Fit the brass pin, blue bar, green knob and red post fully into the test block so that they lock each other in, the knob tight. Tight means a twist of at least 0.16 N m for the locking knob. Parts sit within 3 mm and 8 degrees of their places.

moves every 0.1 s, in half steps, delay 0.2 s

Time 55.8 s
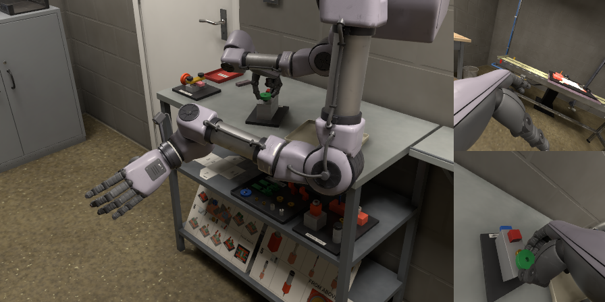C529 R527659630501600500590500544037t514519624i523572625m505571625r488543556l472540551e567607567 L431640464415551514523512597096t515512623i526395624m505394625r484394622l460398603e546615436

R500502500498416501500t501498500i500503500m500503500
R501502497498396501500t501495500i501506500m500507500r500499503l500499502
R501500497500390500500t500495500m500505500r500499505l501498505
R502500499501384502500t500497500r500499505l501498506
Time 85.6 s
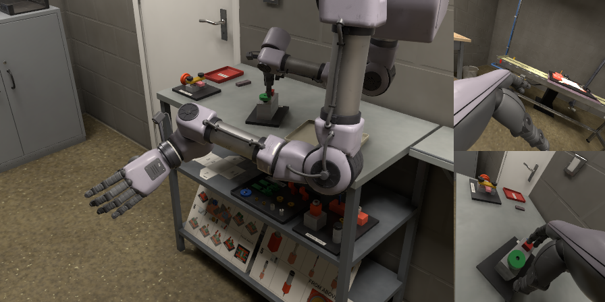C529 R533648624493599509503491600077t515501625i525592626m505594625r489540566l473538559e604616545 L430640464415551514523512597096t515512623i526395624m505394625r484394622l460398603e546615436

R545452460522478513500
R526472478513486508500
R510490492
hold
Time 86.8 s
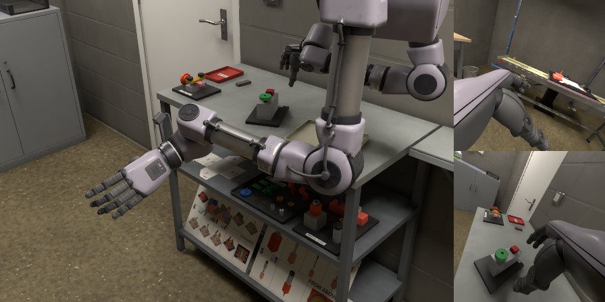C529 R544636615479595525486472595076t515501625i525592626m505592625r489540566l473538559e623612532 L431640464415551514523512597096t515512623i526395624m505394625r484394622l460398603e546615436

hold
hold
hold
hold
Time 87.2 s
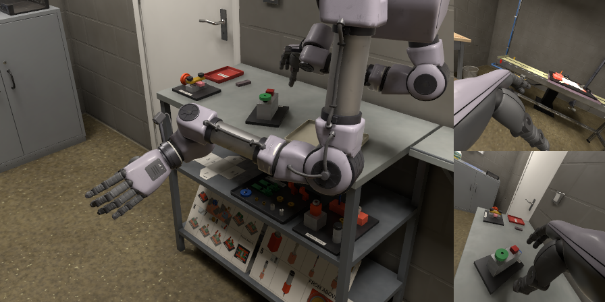C529 R544636615479595525486472595076t515501625i525592626m505592625r489540566l473538559e623612532 L431640464415551514523512597096t515512623i526395624m505394625r484394622l460398603e546615436

done
